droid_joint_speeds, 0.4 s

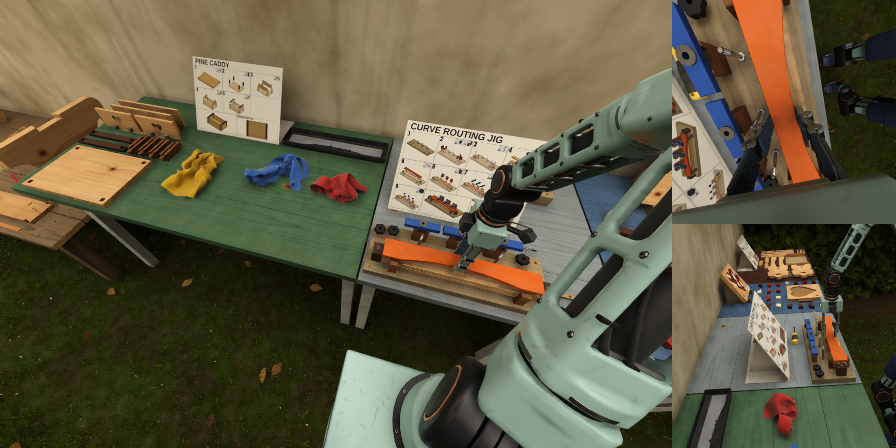R joints 26 31 19 121 -20 30 97, 433 -74 900, 0 0 -100, -100 1 0, 40. Torso joints 400. Base. Camera -8 155 1529, 58 16 -80, 27 -96 0

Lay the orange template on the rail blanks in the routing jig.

[-0.02, 0.05, -0.03, 0.00, -0.03, -0.05, 0.01, 0.86, 0.000, 0.000, 0.000, 0.000]
